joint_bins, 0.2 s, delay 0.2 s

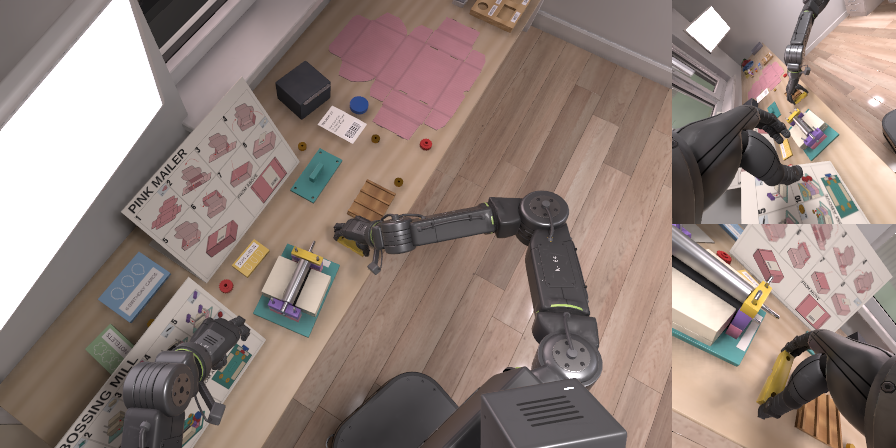R joints 71 51 -87 110 46 -58 54, 538 -154 68, 0 0 -100, 96 28 0, 71, tips 12 -3 105, 20 81 105, 5 81 105, -8 34 48, -18 34 44. L joints 130 63 -113 106 128 -65 -31, 462 206 325, 0 1 -100, -35 94 1, 40, tips 12 -13 104, 20 -66 105, 6 -66 105, -8 -34 55, -18 -33 50. Torso joints 675. Base. Camera 266 156 1178, 28 -26 -92, -64 -77 2

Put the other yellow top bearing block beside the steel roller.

137 99 130 123 131 112 138 178 128 128 128 128 128 128 128 128 128 128 129 127 128 129 128 128 128 128 128 128 128 128 126 128 128 128 128 128 128 128 128 128 128 128 128 128 128 128 128 128 128 128
